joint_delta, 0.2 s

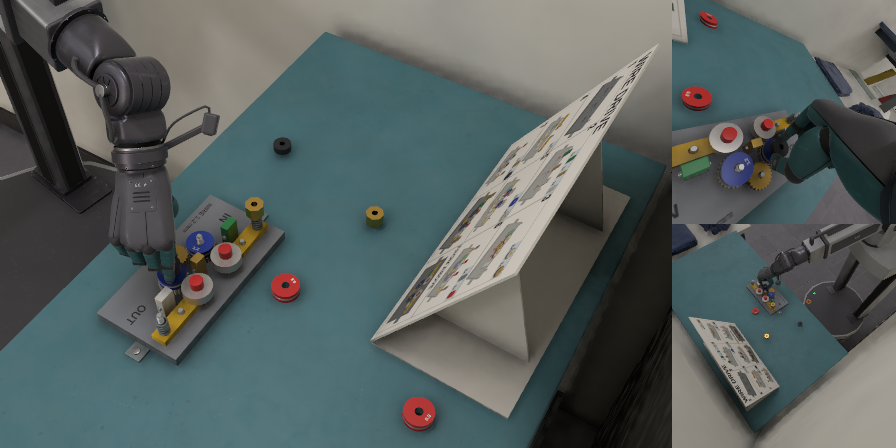R joints 3 80 58 -28 -55 53, 668 -89 60, 0 2 -100, 72 -70 -2, 4, tips 15 31 121, 16 67 123, 7 32 70, -8 29 64, -17 31 56. Torso joints 703. Base. Camera 1230 -417 890, -41 48 -77, 75 66 1

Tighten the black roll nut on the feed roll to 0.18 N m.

R462507541415319784496t504516494i503481495m500500500r500500499l500500501 B500500500
